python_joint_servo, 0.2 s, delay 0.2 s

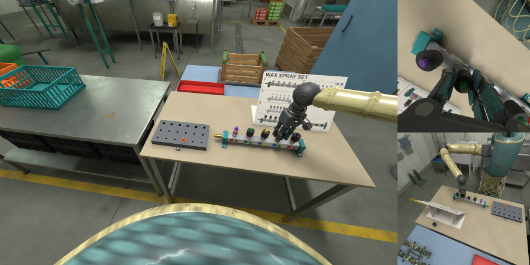R joints 112 60 60 115 95 76 34, 665 -313 67, 1 0 -100, -31 95 0, 30. Torso joints 641. Base. Camera 128 12 618, 66 10 -74, 15 -99 0
arm.servo_j([1.963, 1.044, 1.045, 2.007, 1.665, 1.322, 0.591])
arm.gripper.move(0.030)
torso.move(0.641)
base.move(0.000, 0.000, 0.000)

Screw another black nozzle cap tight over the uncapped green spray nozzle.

arm.servo_j([1.977, 1.041, 1.027, 2.003, 1.679, 1.312, 1.404])
arm.gripper.move(0.020)
